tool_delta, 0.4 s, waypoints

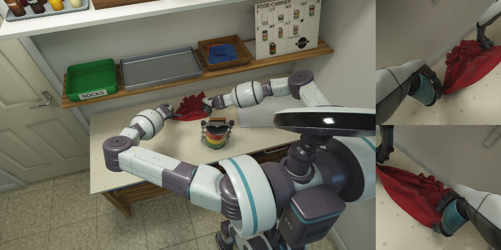R 108 1214 983, -1 100 3, -38 -3 92, 29, tips 21 34 153, 30 83 155, 6 83 154. L -150 1187 920, -1 100 8, 2 8 -100, 0, tips 21 -54 150, 31 -71 154, 6 -64 151. Base. Camera 2036, -2 81 58, 100 2 0

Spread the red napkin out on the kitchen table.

R499501503499500500471t503524494i499484496m500492497 L500500500t503485494i499515494m500501499 B500500500
